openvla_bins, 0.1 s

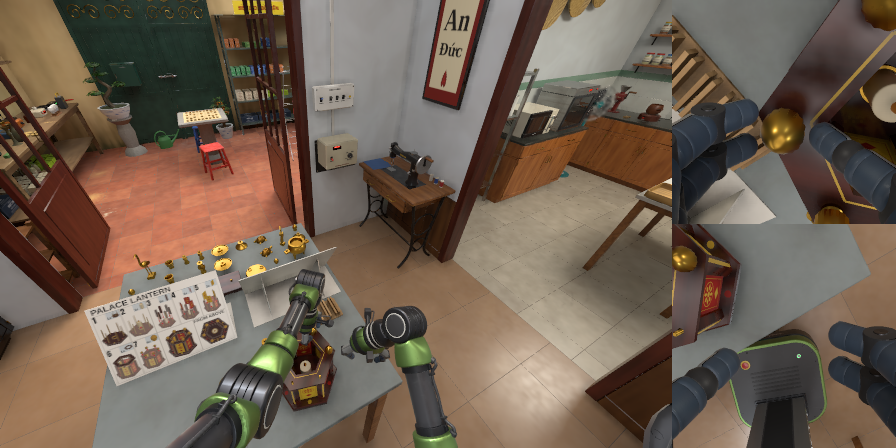R 80 370 737, 0 67 74, 100 -1 1, 53, tips 0 -36 145, 12 35 146, -12 34 146. L -82 373 914, 7 64 76, -31 74 -60, 30, tips 0 24 146, 12 -24 147, -12 -23 147. Base. Head -6 38. Camera 1841, 0 -79 -62

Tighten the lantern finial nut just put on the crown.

128 128 128 128 128 128 108 128 128 128 128 128 128 128 128 128 129 128 128 127 93 101 61 128 128 128 128 128 128 128 128 128 128 128 128 128 128
